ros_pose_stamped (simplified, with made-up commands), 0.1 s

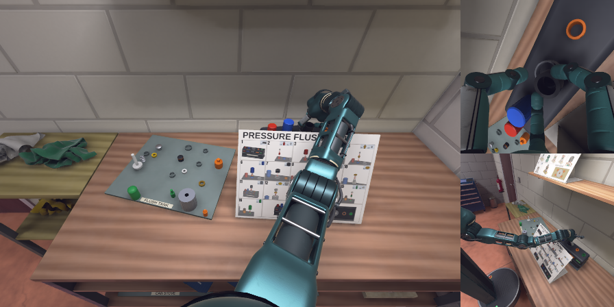R 753 -303 193, 51 1 -86, -86 0 -51, 37, tips 0 -23 150, 25 15 152, -25 14 152. Base. Camera 111 -1 651, 71 0 -70, 0 -100 0
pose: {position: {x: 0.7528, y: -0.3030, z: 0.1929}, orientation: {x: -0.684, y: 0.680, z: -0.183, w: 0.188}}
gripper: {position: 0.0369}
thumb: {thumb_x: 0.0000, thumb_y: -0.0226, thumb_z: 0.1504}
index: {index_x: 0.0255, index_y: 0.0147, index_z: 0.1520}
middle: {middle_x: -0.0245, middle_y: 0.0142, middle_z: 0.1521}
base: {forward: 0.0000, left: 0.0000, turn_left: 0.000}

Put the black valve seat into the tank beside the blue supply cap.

pose: {position: {x: 0.7640, y: -0.3020, z: 0.1843}, orientation: {x: -0.684, y: 0.680, z: -0.184, w: 0.187}}
gripper: {position: 0.0220}
thumb: {thumb_x: 0.0000, thumb_y: -0.0225, thumb_z: 0.1504}
index: {index_x: 0.0182, index_y: 0.0111, index_z: 0.1493}
middle: {middle_x: -0.0176, middle_y: 0.0098, middle_z: 0.1495}
